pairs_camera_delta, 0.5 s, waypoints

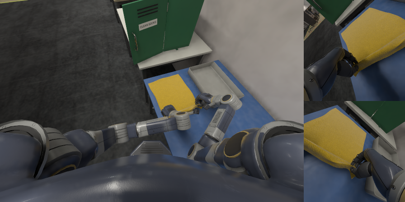R 331 27 724, -1 53 85, -33 -81 49, 2, tips 17 41 123, 21 58 125, 4 59 124, -12 55 121, -27 56 110. L 124 97 688, 5 51 86, 33 80 -50, 1, tips 17 -42 122, 21 -59 125, 4 -58 125, -12 -53 121, -28 -55 109. Base. Head 0 62. Camera 715, 0 -47 -88

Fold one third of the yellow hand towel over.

R: position x=-9 y=-30 z=-8 rotation rx=-6.5 ry=+2.1 rz=-0.9 grip=-2 thumb thumb_x=+1 thumb_y=+16 thumb_z=-6 index index_x=+0 index_y=-12 index_z=-4 middle middle_x=+1 middle_y=-6 middle_z=-2 ring ring_x=+0 ring_y=-3 ring_z=+0 little little_x=+0 little_y=-1 little_z=+0 | L: position x=-8 y=-31 z=-9 rotation rx=-6.2 ry=+2.0 rz=-1.0 grip=-1 thumb thumb_x=+0 thumb_y=-15 thumb_z=-6 index index_x=-1 index_y=+11 index_z=-4 middle middle_x=+0 middle_y=+6 middle_z=-2 ring ring_x=+0 ring_y=+0 ring_z=+0 little little_x=+0 little_y=-1 little_z=+0 | base forward=+0 left=+0 turn_left=+0.0 | head pan=+0.0 tilt=-0.1
